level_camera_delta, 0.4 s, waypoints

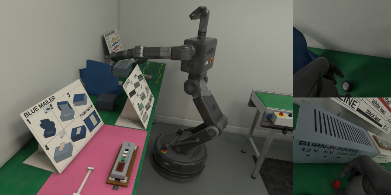R -51 694 1951, 0 100 0, -70 0 71, 17, tips 15 24 124, 15 69 125, 6 44 74, -10 40 66, -22 39 60. L -313 697 1702, 0 100 0, 73 0 69, 25, tips 15 -19 124, 16 -75 125, 6 -44 74, -10 -40 66, -21 -39 59. Base. Camera 726, 4 44 90, 100 -8 0

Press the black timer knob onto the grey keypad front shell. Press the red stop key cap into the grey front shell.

R500509500500500500501t500500500i500500500m500500500r500500499l500500500 L498512502500500500501t500500500m500500500r500500499l500500500 B500500500
